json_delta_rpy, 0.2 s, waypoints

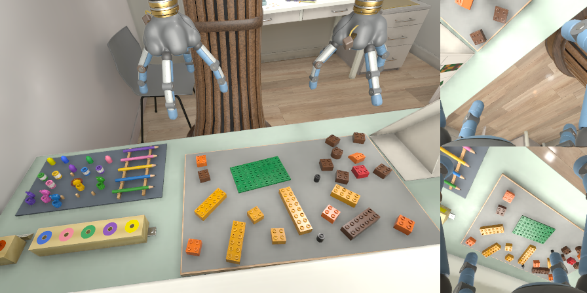R 586 -41 269, 0 0 -100, 0 100 0, 195, tips 0 -110 179, 109 0 179, 0 109 179, -109 0 179. L 461 412 212, 0 0 -100, 25 -97 0, 163, tips 0 93 179, 145 0 159, 0 -89 179, -145 0 158. Base. Camera 1124 146 595, -69 -13 -71, -11 99 -9

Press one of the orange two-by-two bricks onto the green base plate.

{"right": {"position": {"x": 0.0, "y": 0.1, "z": 0.0}, "rotation": {"roll": 0.0, "pitch": -0.1, "yaw": 0.0}}, "left": {"position": {"x": -2.6, "y": -41.7, "z": -20.4}, "rotation": {"roll": 0.0, "pitch": 0.1, "yaw": 9.0}, "grip": 0.76, "thumb": {"thumb_x": 0.0, "thumb_y": -7.0, "thumb_z": 0.0}, "index": {"index_x": 0.7, "index_y": 0.0, "index_z": -0.3}, "middle": {"middle_x": 0.0, "middle_y": 11.0, "middle_z": 0.0}, "ring": {"ring_x": -1.4, "ring_y": 0.0, "ring_z": -0.7}}}
